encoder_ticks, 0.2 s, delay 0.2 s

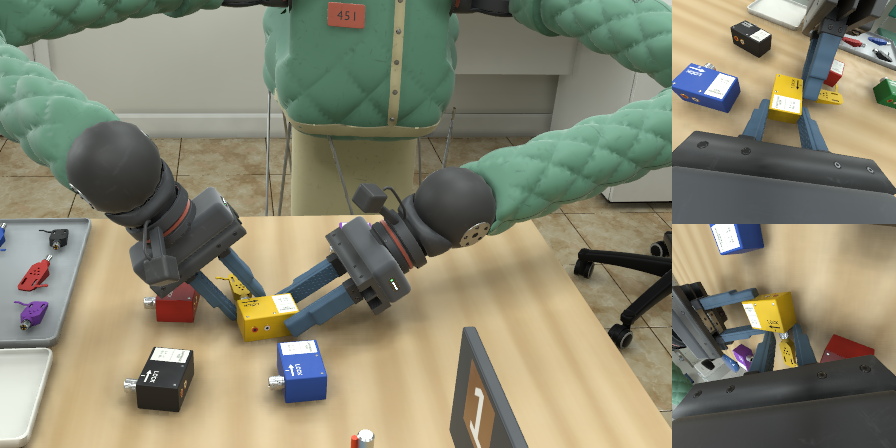R joints 91 44 -93 84 -56 74 18, 865 -178 824, -17 56 -81, 23 -77 -59, 25. L joints 88 29 -97 92 -70 24 -26, 880 -123 819, 25 -83 -50, -96 -28 -1, 40. Torso joints 472. Camera 1658 -117 1337, -88 4 -47, 2 100 4
3080,2547,990,3008,1415,2889,2254,25,3050,2380,947,3092,1252,2323,1748,40,472

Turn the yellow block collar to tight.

3079,2545,991,3006,1415,2890,2252,0,3050,2380,948,3092,1253,2323,1746,0,472
